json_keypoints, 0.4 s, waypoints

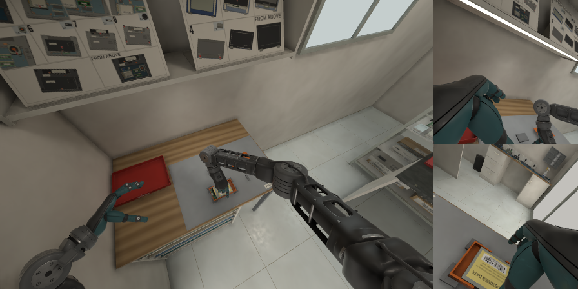R 480 -184 61, -1 -6 -100, -100 0 1, 72, tips 15 -12 123, 15 106 124, 6 44 75, -10 40 66. L 458 136 340, 0 -84 -54, -99 8 -13, 96, tips 15 12 123, 21 -106 124, 4 -106 125, -13 -107 122. Base. Camera 227 -31 833, 55 -25 -80, -42 -91 0
{"right": {"points": [480.9, -177.1, 181.0, 525.9, -183.8, 60.9, 434.1, -184.0, 61.6], "thumb": [14.8, -12.1, 122.8], "index": [14.9, 105.6, 123.7], "middle": [6.4, 43.8, 75.5], "ring": [-9.9, 40.5, 65.9]}, "left": {"points": [457.4, 236.6, 404.8, 400.5, 140.2, 332.5, 515.2, 131.3, 347.0], "thumb": [15.0, 12.0, 123.1], "index": [21.1, -105.6, 124.2], "middle": [4.0, -106.2, 125.3], "ring": [-12.6, -106.9, 121.5]}, "base": [0.0, 0.0, 0.000]}

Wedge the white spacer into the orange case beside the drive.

{"right": {"points": [481.6, -189.2, 181.0, 517.1, -200.0, 61.0, 443.4, -189.8, 61.4], "thumb": [14.8, 3.9, 123.8], "index": [14.9, 94.5, 125.7], "middle": [6.0, 43.6, 75.3], "ring": [-9.9, 39.8, 65.1]}, "base": [-0.7, 0.0, 0.000]}
